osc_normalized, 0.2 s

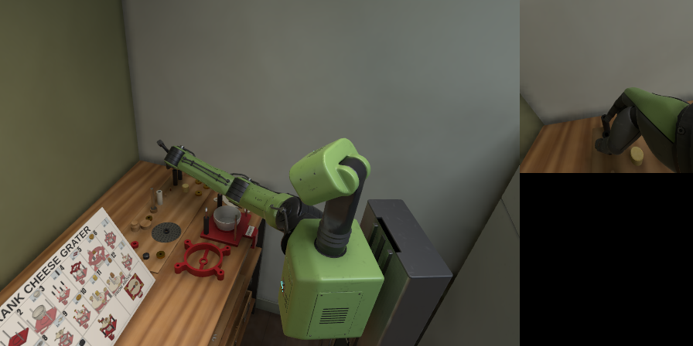R 454 -792 978, 47 -43 -77, -69 -73 -1, 22, tips 15 21 125, 15 72 125, 7 43 74, -10 40 66. Base. Camera 305 544 1849, -13 -82 -56, -99 10 9

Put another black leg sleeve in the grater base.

[-0.013, -0.013, -0.077, -0.007, -0.002, 0.011, 0.55, 0.000, 0.000, 0.000, 0.000, 0.000, 0.000, 0.000, 0.000, 0.000, 0.000, 0.000, 0.000, 0.000, 0.000, 0.000]
